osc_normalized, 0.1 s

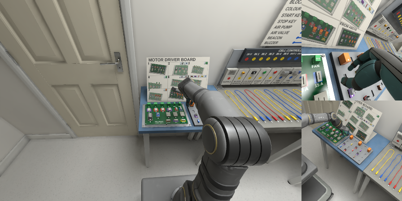R 500 -113 75, 1 -1 -100, 58 -82 2, 11, tips 13 23 104, 13 56 105, 6 37 62. Base. Camera 23 154 549, 74 -5 -67, -6 -100 0

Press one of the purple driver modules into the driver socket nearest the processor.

[-0.039, -0.028, 0.001, 0.013, -0.003, -0.113, 0.74, 0.000, 0.000, 0.000, 0.000, 0.000, 0.000, 0.000, 0.000, 0.000, 0.000, 0.000, 0.000]
